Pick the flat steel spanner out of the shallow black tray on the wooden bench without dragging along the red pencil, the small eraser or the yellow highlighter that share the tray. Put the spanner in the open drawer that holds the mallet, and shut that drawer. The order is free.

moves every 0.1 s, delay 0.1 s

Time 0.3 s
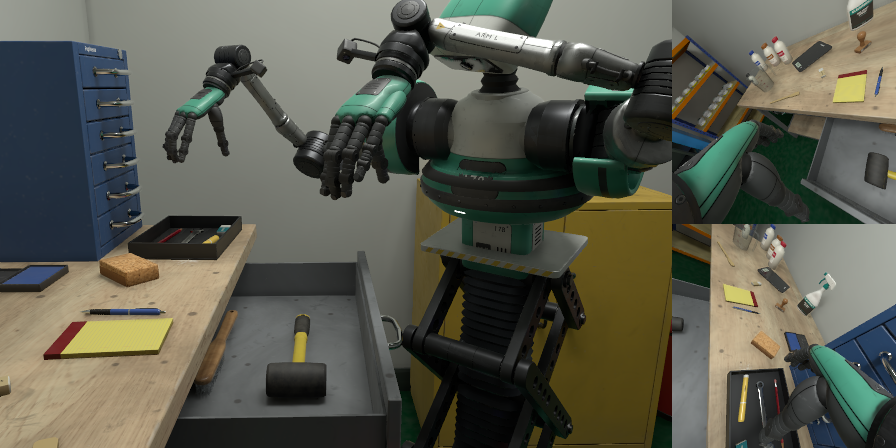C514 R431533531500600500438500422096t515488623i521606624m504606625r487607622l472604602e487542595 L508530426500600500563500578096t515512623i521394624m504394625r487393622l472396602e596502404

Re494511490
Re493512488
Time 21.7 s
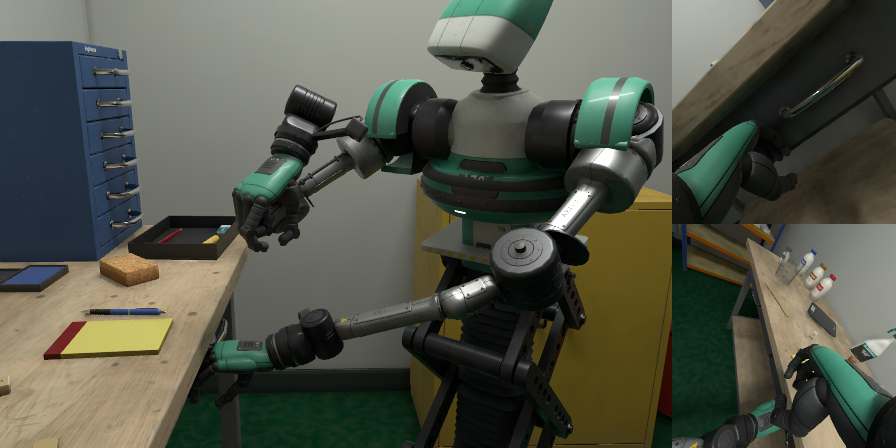C514 R477556436500600500438500422013t517527607i517567608m506544574r490540566l479539560e471558521 L449624453449586498586551502029t515473625i521433625m504427626r488433622l472430609e571565436

L539494501m500502500
L544494501500500499500m500508499e535499467
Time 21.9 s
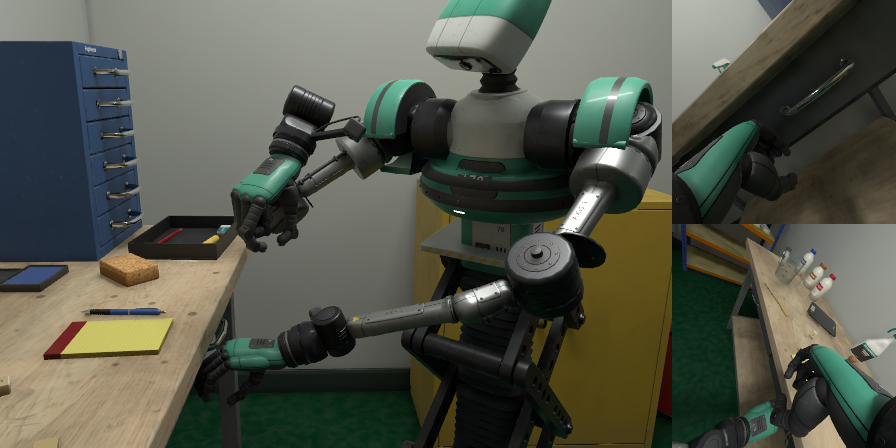C514 R477557436500600500438500422013t517527607i517567608m506544574r490540566l479539560e471558521 L457622453449586498586551502030t515473625i521433625m503425627r488433622l472430609e578565429

R501499500 L543494501m501508499e534498472
L535496501m500505499e528499480
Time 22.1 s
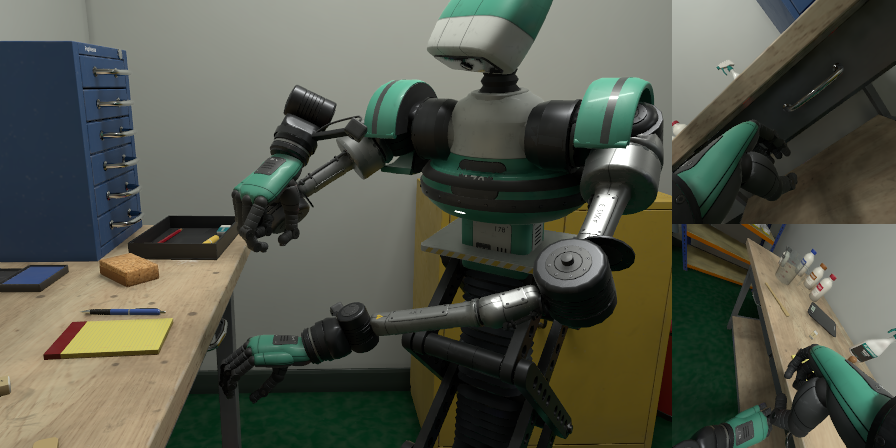C514 R477556436500600500438500422013t517527607i517567608m506544574r490540566l479539560e471558521 L464621453449586498586551502027t515473625i521433625m504430626r488433622l472430609e582565425

L524497501
L513498500
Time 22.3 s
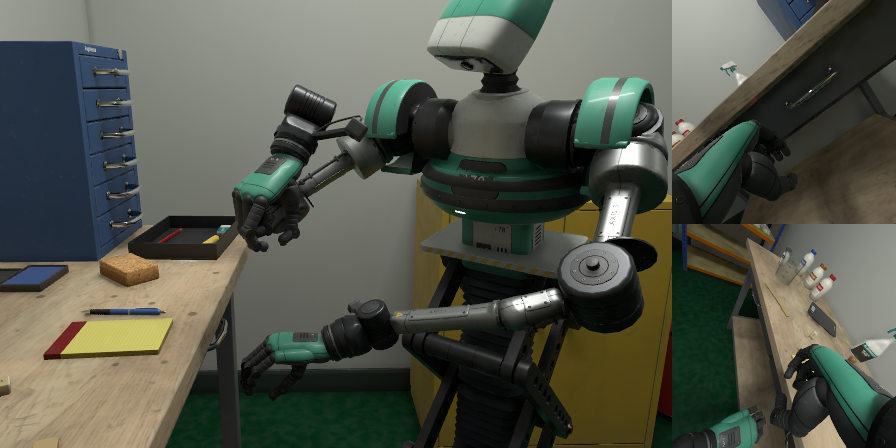C514 R477556436500600500438500422013t517527607i517567608m506544574r490540566l479539560e471558521 L472621453450586498586550502026t515473625i521433625m504433626r488433622l472430609e590565420

L505499500
hold
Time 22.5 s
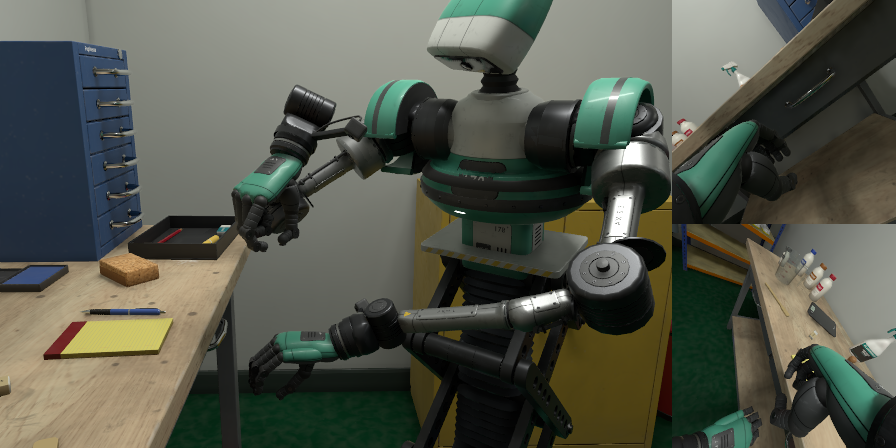C514 R477556436500600500438500422013t517527607i517567608m506544574r490540566l479539560e471558521 L473620453450586498586550502026t515473625i521433625m504433625r488433622l472430609e591565419

hold
hold
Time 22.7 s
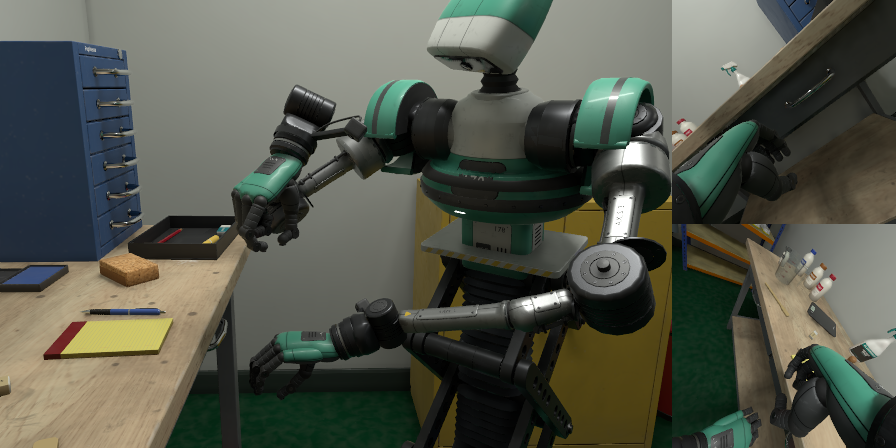C514 R477556436500600500438500422013t517527607i517567608m506544574r490540566l479539560e471558521 L473620453450586498586550502026t515473625i521433625m504433625r488433622l472430609e591565419

R501500500
hold
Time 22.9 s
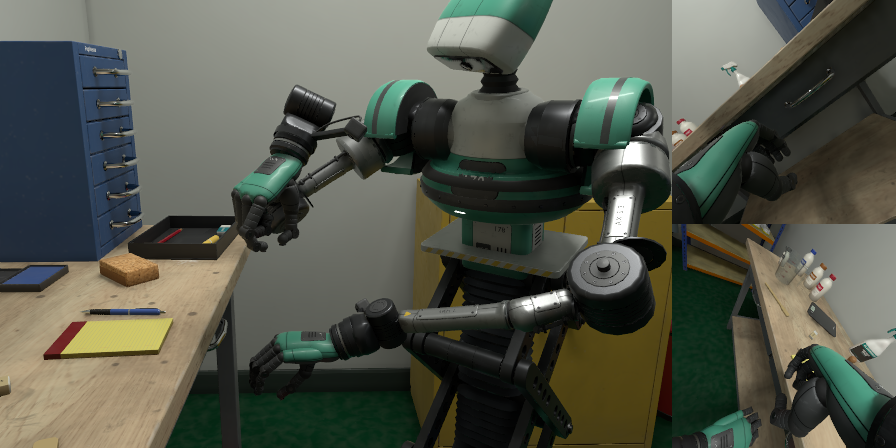C514 R477556436500600500438500422013t517527607i517567608m506544574r490540566l479539560e471558521 L473620453450586498586550502026t515473625i521433625m504433625r488433622l472430609e591565419

hold
hold
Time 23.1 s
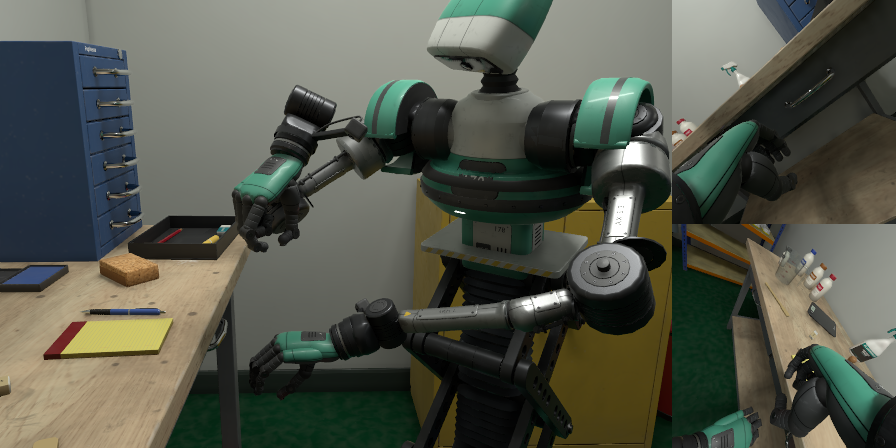C514 R477556436500600500438500422013t517527607i517567608m506544574r490540566l479539560e471558521 L473620453450587498586550502026t515473625i521433625m504433625r488433622l472430609e591565419

hold
hold
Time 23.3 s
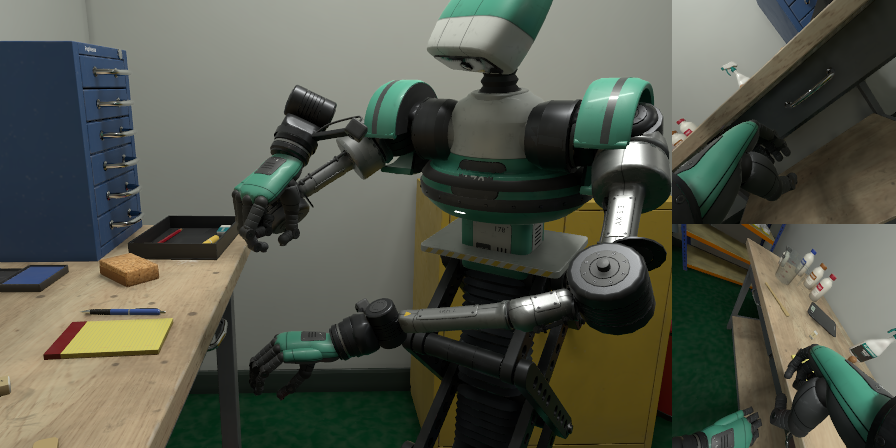C514 R477556436500600500438500422013t517527607i517567608m506544574r490540566l479539560e471558521 L473620453450586498586550502026t515473625i521433625m504433625r488433622l472430609e591565419

done
